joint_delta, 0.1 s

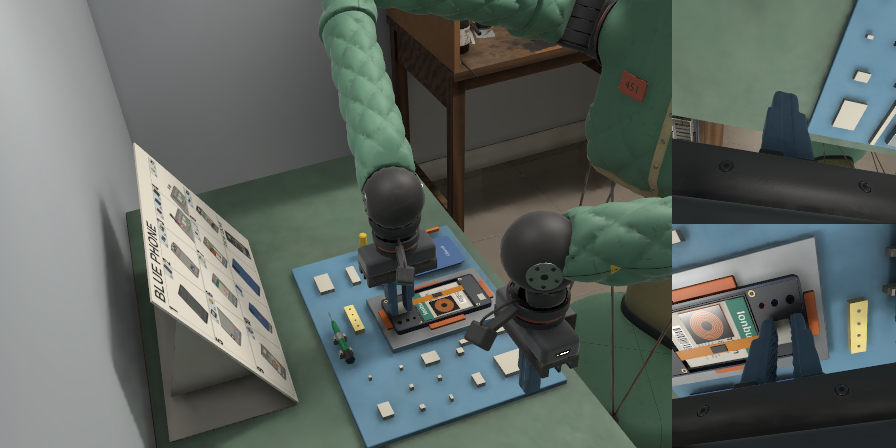R joints 114 17 -120 93 -67 68 -9, 795 44 49, 0 0 -100, 96 -27 0, 14. L joints 122 49 -123 100 108 -79 28, 801 322 126, 0 0 -100, -26 -96 0, 0. Torso joints 540. Camera 1265 716 829, -39 -70 -60, -83 55 -10

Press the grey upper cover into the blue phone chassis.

R503503508479509519479503 L501501500502500500501500
